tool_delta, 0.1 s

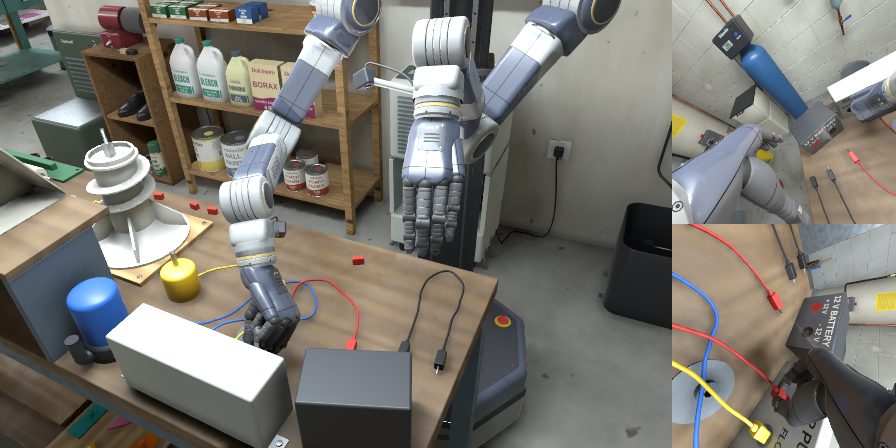R -168 621 552, -49 78 -39, 83 27 -49, 2, tips 17 35 124, 17 58 125, 7 45 63, -10 43 56, -22 42 51. L 86 423 603, 0 100 0, 23 0 97, 96, tips 15 12 123, 21 -106 124, 4 -106 125, -13 -107 122, -28 -104 102. Base. Camera 675, -4 57 82, 100 7 0

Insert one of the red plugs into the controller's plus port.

R492494507488500509498t504532484i505467482m500500499r500500500l501499500 L501499500500500500500 B500500500
